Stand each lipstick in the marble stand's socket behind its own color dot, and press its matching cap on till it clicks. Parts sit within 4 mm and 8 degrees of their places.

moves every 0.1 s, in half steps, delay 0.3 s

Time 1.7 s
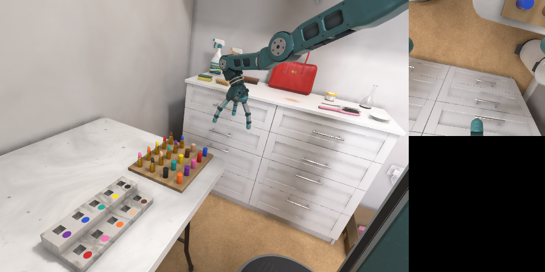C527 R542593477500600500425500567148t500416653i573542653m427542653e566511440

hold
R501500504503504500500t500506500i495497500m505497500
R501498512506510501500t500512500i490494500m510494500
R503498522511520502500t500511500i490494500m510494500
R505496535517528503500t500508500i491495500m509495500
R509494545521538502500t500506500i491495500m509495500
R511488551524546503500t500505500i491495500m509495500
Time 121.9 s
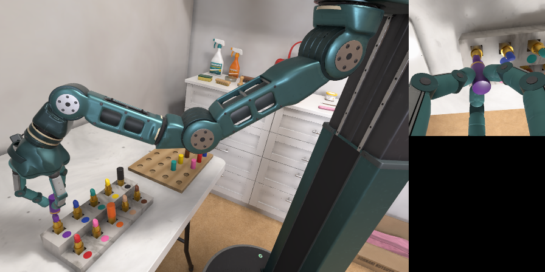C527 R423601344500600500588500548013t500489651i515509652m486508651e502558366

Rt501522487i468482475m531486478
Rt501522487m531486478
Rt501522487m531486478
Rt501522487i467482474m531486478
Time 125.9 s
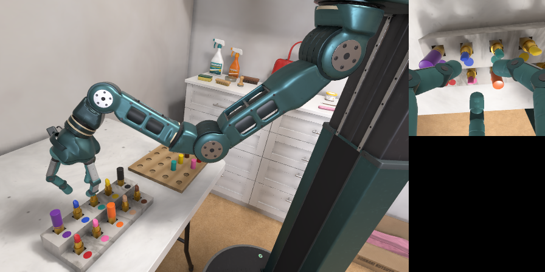C527 R434602361499600500587501548042t500471652i526515653m474515652e510569374

R562508588
R561508587
R561508587
R561508587
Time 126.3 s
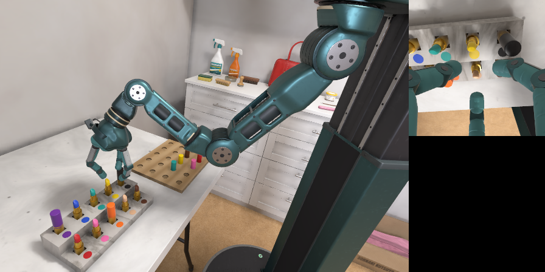C527 R448604380499600500587501549042t500471652i525515653m474515652e520577383

R562508586502498499500
R562508586
R561508587
R560508585
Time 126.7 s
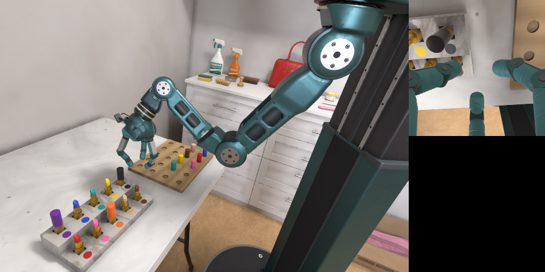C527 R461605399500600500587501549042t500471652i525515653m474515652e529582391

R559516584
R556530580499498498500
R546542566
R531550544
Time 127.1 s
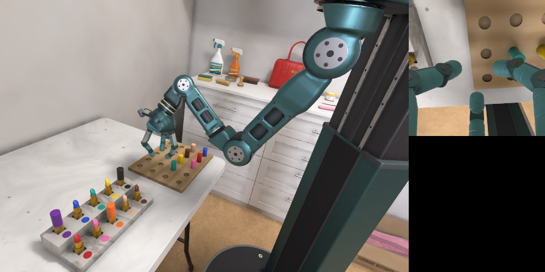C527 R473607415500600500587500550042t500471652i525515653m474515652e537585398

R519548523
R509538509
R501522502
R500508500
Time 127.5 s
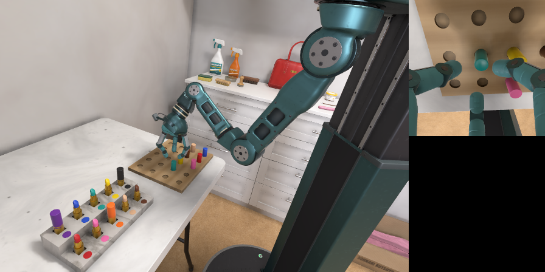C527 R483617430500600499586500551042t500471652i525515653m474515652e544586401

hold
hold
R498516501t500503500i496498500m503498500
R498532501t500505500i495497500m504498500
R500534500i495497500m504498500
